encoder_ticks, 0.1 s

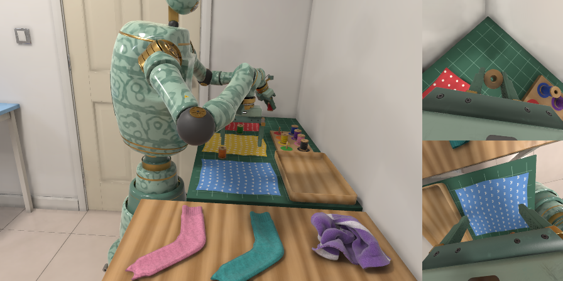R joints 52 59 -46 138 128 -137 30, 341 -250 163, 1 0 -100, -100 0 -1, 110. L joints 31 56 -24 103 59 -95 -96, 544 460 111, 50 30 -82, 51 -86 0, 34. Torso joints 309. Base. Camera 270 -1186 521, -3 93 -36, 100 5 4
2636,2714,1524,3619,3500,487,2389,110,2403,2680,1778,3218,2723,972,953,34,309,0,0,2048

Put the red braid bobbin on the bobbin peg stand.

2635,2714,1525,3619,3499,488,2388,110,2432,2641,1739,3246,2717,954,933,31,309,0,0,2048
